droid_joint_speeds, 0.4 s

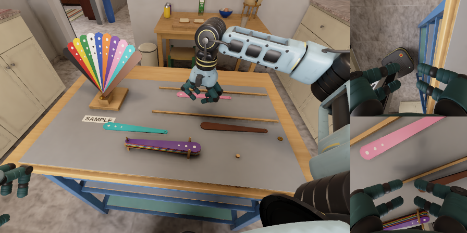R joints 99 61 -92 101 -84 95 3, 477 -287 79, 0 1 -100, -80 -60 0, 18, tips 19 -17 109, 19 17 109, -19 17 109, -19 -17 109. L joints 128 73 -116 135 -75 90 28, 340 243 88, 0 0 -100, 85 -53 0, 28, tips 19 22 109, 19 -22 109, -19 -22 109, -19 22 109. Torso joints 619. Head -24 48. Camera 125 -32 458, 61 -28 -74, -41 -91 0

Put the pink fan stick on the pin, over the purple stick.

[-0.03, 0.10, 0.00, -0.55, -0.09, 0.02, 1.05, 0.84, 0.000, 0.000, 0.000, 0.000, 0.000, 0.000, 0.000, 0.000, 0.000, 0.000, 0.000, 0.000, 0.00, 0.00, 0.00, 0.00, 0.00, 0.00, 0.00, 0.75, 0.000, 0.000, 0.000, 0.000, 0.000, 0.000, 0.000, 0.000, 0.000, 0.000, 0.000, 0.000, 0.001, 0.00, 0.00]
